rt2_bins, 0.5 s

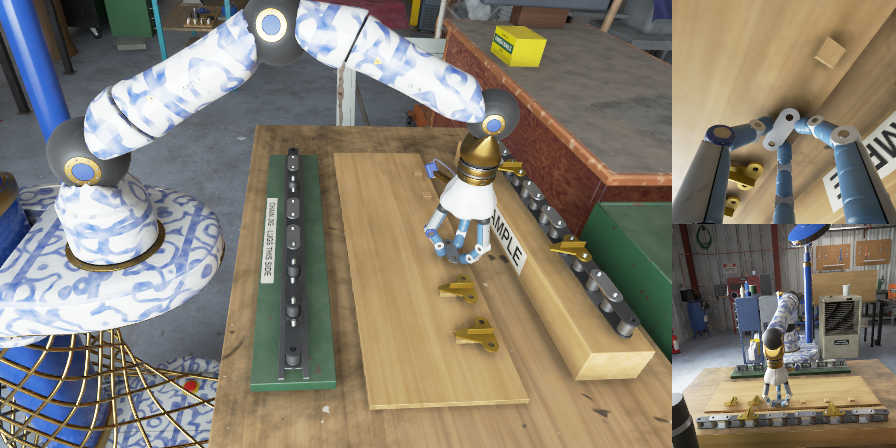R 649 -30 24, 0 0 -100, 100 1 0, 28, tips 0 -22 147, 19 11 146, -19 12 146. Base. Camera 382 -628 533, 7 79 -60, 100 -5 5

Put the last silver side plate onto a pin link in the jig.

0 94 106 152 128 128 128 233 128 128 128 128 128 128 127 128 129 128 128 128
